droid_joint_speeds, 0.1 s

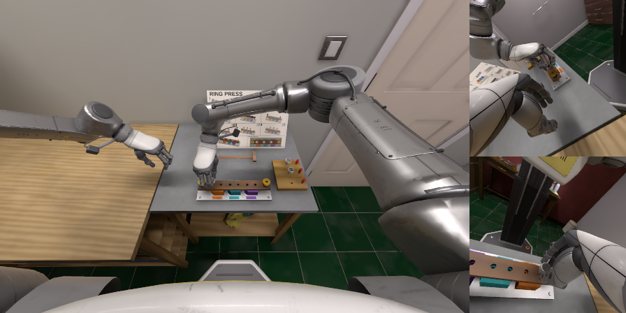R joints 90 22 -88 93 132 -70 -84, 449 89 93, -7 -4 -100, -94 34 5, 16, tips 16 34 134, 26 66 136, 7 67 135, -11 47 60. L joints 91 83 -123 106 -30 39 83, 497 294 122, 0 0 -100, -1 100 0, 35, tips 14 -25 134, 26 -77 135, 7 -76 135, -11 -43 71. Torso joints 711. Base. Head 0 50. Camera 133 3 605, 64 0 -77, 0 -100 0

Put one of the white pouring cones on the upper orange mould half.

[-0.03, -0.02, -0.01, -0.03, -0.03, 0.00, -0.01, 0.98, 0.000, 0.000, 0.000, 0.000, 0.000, 0.000, 0.000, 0.000, 0.000, 0.000, 0.000, 0.000, 0.00, 0.00, 0.00, 0.00, 0.00, 0.00, 0.00, 0.66, 0.000, 0.000, 0.000, 0.000, 0.000, 0.000, 0.000, 0.000, 0.000, 0.000, 0.000, 0.000, 0.000, 0.000, 0.000, 0.00, 0.00, 0.00]
